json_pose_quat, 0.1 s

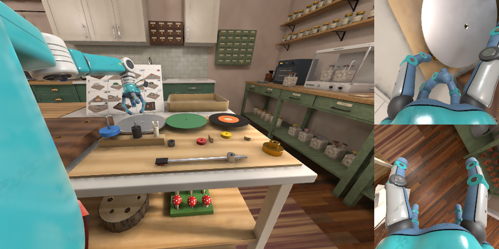R 437 -390 215, 47 -12 -87, -47 -87 -14, 126, tips 0 -73 123, 72 0 123, 0 72 123, -72 0 123. L 352 644 53, -8 -43 -90, -17 -88 44, 73, tips 0 103 101, 22 0 123, 0 17 79, -22 0 123. Base. Head 47 23. Camera 140 67 229, 63 67 -39, 73 -69 0
{"right": {"position": [0.437, -0.390, 0.215], "rotation": [0.005, -0.933, 0.255, -0.252], "gripper": 0.126, "thumb": [0.000, -0.073, 0.123], "index": [0.072, 0.000, 0.123], "middle": [0.000, 0.072, 0.123], "ring": [-0.072, 0.000, 0.123]}, "left": {"position": [0.352, 0.644, 0.053], "rotation": [0.223, 0.970, -0.093, -0.021], "gripper": 0.073, "thumb": [0.000, 0.103, 0.101], "index": [0.022, 0.000, 0.123], "middle": [0.000, 0.017, 0.079], "ring": [-0.022, 0.000, 0.123]}, "base": [0.000, 0.000, 0.000], "head": [0.814, 0.405]}

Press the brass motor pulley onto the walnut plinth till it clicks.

{"left": {"position": [0.355, 0.645, 0.035], "rotation": [0.220, 0.970, -0.103, -0.021], "gripper": 0.069, "thumb": [0.000, 0.103, 0.103], "ring": [-0.021, 0.000, 0.123]}, "head": [0.811, 0.405]}
